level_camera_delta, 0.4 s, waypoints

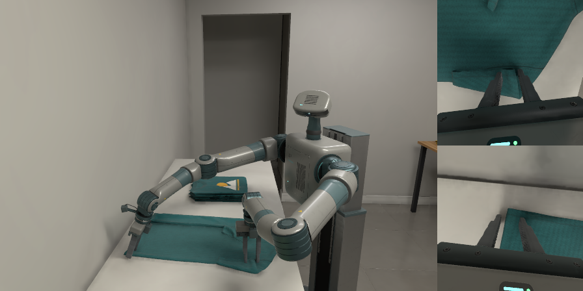R -385 801 1190, -36 93 5, 14 0 99, 44. L 126 797 1123, 0 100 0, 100 0 3, 38. Base. Camera 819, 0 27 96, 100 1 0

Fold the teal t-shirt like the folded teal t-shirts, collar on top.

R501503507500500500481 L500500500500501500482 B500500500
